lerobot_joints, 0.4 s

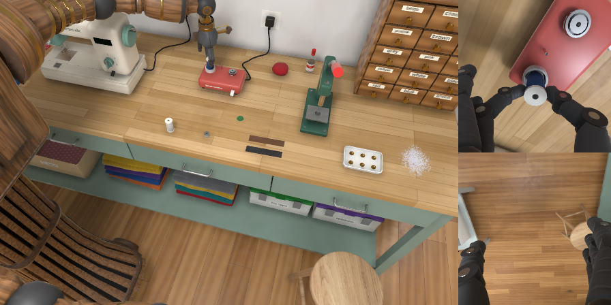R joints 53 0 61 0 -114 -90, 699 -237 214, 0 0 -100, 0 100 0, 126, tips 0 -75 145, 23 74 147, 0 74 147, -23 74 147. L joints -3 71 60 75 -78 91, 374 764 101, 1 0 -100, 50 -87 1, 22, tips 0 22 144, 23 -79 145, 0 -18 146, -23 -79 145. Torso joints 917. Camera 746 -253 984, -16 55 -82, 96 27 -1
{"right_j1.pos": 52.7, "right_j2.pos": 0.0, "right_j3.pos": 61.4, "right_j4.pos": 0.0, "right_j5.pos": -114.1, "right_j6.pos": -90.0, "right_grip.pos": 100, "right_thumb_x.pos": 0.0, "right_thumb_y.pos": -75.3, "right_thumb_z.pos": 145.1, "right_index_x.pos": 23.0, "right_index_y.pos": 73.6, "right_index_z.pos": 146.7, "right_middle_x.pos": 0.0, "right_middle_y.pos": 73.6, "right_middle_z.pos": 146.7, "right_ring_x.pos": -23.0, "right_ring_y.pos": 73.6, "right_ring_z.pos": 146.7, "left_j1.pos": -2.7, "left_j2.pos": 71.2, "left_j3.pos": 59.8, "left_j4.pos": 75.4, "left_j5.pos": -78.0, "left_j6.pos": 90.9, "left_grip.pos": 17, "left_thumb_x.pos": 0.0, "left_thumb_y.pos": 21.6, "left_thumb_z.pos": 144.3, "left_index_x.pos": 23.0, "left_index_y.pos": -79.3, "left_index_z.pos": 144.9, "left_middle_x.pos": 0.0, "left_middle_y.pos": -17.9, "left_middle_z.pos": 145.9, "left_ring_x.pos": -23.0, "left_ring_y.pos": -78.5, "left_ring_z.pos": 145.1, "t1.pos": 916.9}

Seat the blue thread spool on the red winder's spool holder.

{"right_j1.pos": 52.7, "right_j2.pos": 0.0, "right_j3.pos": 61.5, "right_j4.pos": -0.1, "right_j5.pos": -114.1, "right_j6.pos": -90.0, "right_grip.pos": 100, "right_thumb_x.pos": 0.0, "right_thumb_y.pos": -75.3, "right_thumb_z.pos": 145.1, "right_index_x.pos": 23.0, "right_index_y.pos": 73.6, "right_index_z.pos": 146.8, "right_middle_x.pos": 0.0, "right_middle_y.pos": 73.6, "right_middle_z.pos": 146.8, "right_ring_x.pos": -23.0, "right_ring_y.pos": 73.6, "right_ring_z.pos": 146.7, "left_j1.pos": -2.0, "left_j2.pos": 70.5, "left_j3.pos": 59.2, "left_j4.pos": 74.4, "left_j5.pos": -78.2, "left_j6.pos": 90.5, "left_grip.pos": 6, "left_thumb_x.pos": 0.0, "left_thumb_y.pos": 14.8, "left_thumb_z.pos": 142.5, "left_index_x.pos": 23.0, "left_index_y.pos": -79.0, "left_index_z.pos": 145.0, "left_middle_x.pos": 0.0, "left_middle_y.pos": -5.9, "left_middle_z.pos": 141.9, "left_ring_x.pos": -23.0, "left_ring_y.pos": -78.5, "left_ring_z.pos": 145.2, "t1.pos": 916.9}
